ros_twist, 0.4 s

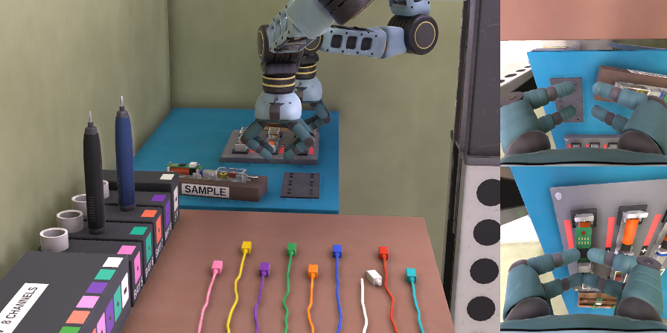R 265 -102 45, -1 -12 -99, 100 -6 0, 7, tips 18 -11 109, 19 12 109, -19 6 107, -19 -6 108. L 302 207 74, 0 0 -100, 100 -3 0, 20, tips 18 18 109, 19 -19 109, -19 -18 109, -19 18 109. Base. Camera 222 1682 526, 8 -95 -30, -100 -9 0

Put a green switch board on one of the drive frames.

right_twist: {linear: {x: 0.000, y: 0.010, z: -0.012}, angular: {x: 0.00, y: 0.00, z: 0.00}}
right_gripper: {position: 0.000}
right_thumb: {thumb_x: 0.000, thumb_y: 0.000, thumb_z: 0.000}
right_index: {index_x: 0.000, index_y: 0.000, index_z: 0.000}
right_middle: {middle_x: 0.000, middle_y: 0.000, middle_z: 0.000}
right_ring: {ring_x: 0.000, ring_y: 0.000, ring_z: 0.000}
left_twist: {linear: {x: 0.000, y: 0.000, z: 0.000}, angular: {x: 0.00, y: 0.00, z: 0.00}}
left_gripper: {position: 0.020}
left_thumb: {thumb_x: 0.000, thumb_y: 0.000, thumb_z: 0.000}
left_index: {index_x: 0.000, index_y: 0.000, index_z: 0.000}
left_middle: {middle_x: 0.000, middle_y: 0.000, middle_z: 0.000}
left_ring: {ring_x: 0.000, ring_y: 0.000, ring_z: 0.000}
cmd_vel: {linear: {x: 0.000, y: 0.000}, angular: {z: 0.000}}
